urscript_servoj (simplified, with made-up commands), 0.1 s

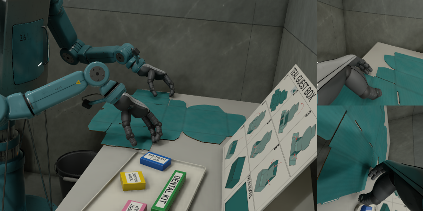R joints 30 18 -27 104 6 -70 -34, 579 -199 21, 45 -49 -75, 64 76 -11, 58, tips 15 11 124, 20 84 125, 4 83 125. L joints 15 32 -18 109 13 -50 88, 562 232 23, 44 -60 -67, -77 -64 6, 58, tips 15 -11 125, 21 -82 125, 4 -84 125. Torso joints 267. Camera 746 -1101 456, -14 93 -34, 98 17 7
right: servoj([0.5206, 0.3200, -0.4730, 1.8170, 0.1027, -1.2140, -0.5886])
right: rq_move(102)
right: set_thumb([0.015, 0.011, 0.124])
right: set_index([0.020, 0.084, 0.125])
right: set_middle([0.004, 0.083, 0.125])
left: servoj([0.2629, 0.5602, -0.3074, 1.9073, 0.2322, -0.8810, 1.5439])
left: rq_move(102)
left: set_thumb([0.015, -0.011, 0.125])
left: set_index([0.021, -0.082, 0.125])
left: set_middle([0.004, -0.084, 0.125])
set_torso([0.267])

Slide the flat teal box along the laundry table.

right: servoj([0.4922, 0.3311, -0.4752, 1.8577, 0.0989, -1.2400, -0.5826])
right: rq_move(103)
right: set_thumb([0.015, 0.010, 0.124])
right: set_index([0.023, 0.082, 0.125])
left: servoj([0.2161, 0.5650, -0.2894, 1.9521, 0.2217, -0.8946, 1.5605])
left: rq_move(103)
left: set_thumb([0.015, -0.010, 0.125])
left: set_index([0.022, -0.083, 0.125])
left: set_middle([0.004, -0.082, 0.125])
